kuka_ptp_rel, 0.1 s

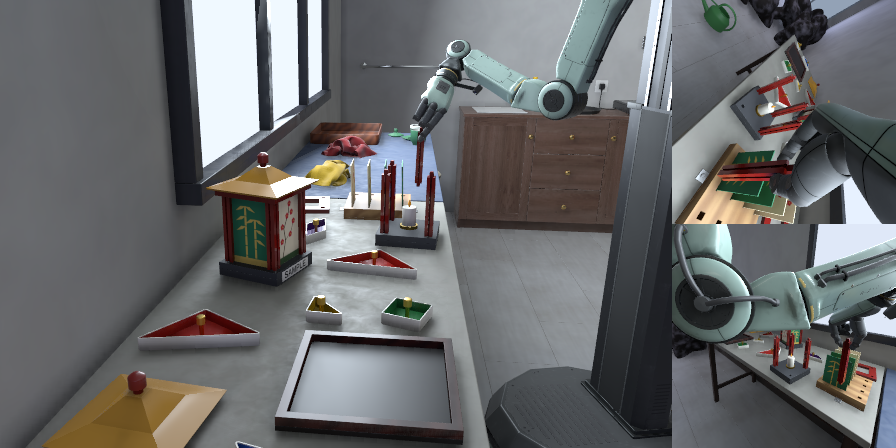R joints 54 10 104 47 -108 -116, 461 -269 232, 43 -17 -89, 34 94 -2, 7, tips 19 36 148, 21 71 150, 8 54 77, -13 50 68. Torso joints 826. Base. Camera 943 1405 515, -13 -94 -30, -99 14 0

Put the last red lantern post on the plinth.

PTP_REL {A1 -2.15, A2 -2.08, A3 3.07, A4 -0.30, A5 0.73, A6 2.15}
GRIP(0.0)
